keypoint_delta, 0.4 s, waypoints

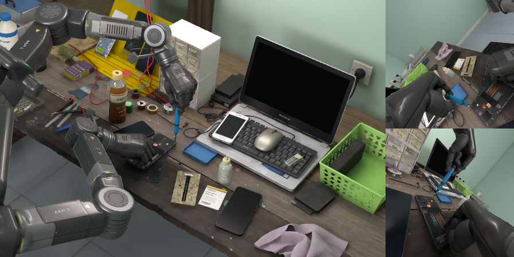R -50 1247 1374, 40 91 13, 90 -42 12, 0, tips 21 44 80, 17 48 125, 6 44 75, -10 40 66, -22 39 60. L 37 1128 1466, 8 100 0, -63 5 78, 2, tips 14 -34 123, 16 -57 125, 7 -45 62, -10 -43 56, -22 -42 51. Camera 1264, 4 63 77, 100 -7 0

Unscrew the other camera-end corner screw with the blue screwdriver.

R500501501496501498504497499t500500500i500499499m500500500r500500500l500500500 L500509501500499497496500505t507477491i504523490m500501501r500500500l501501501
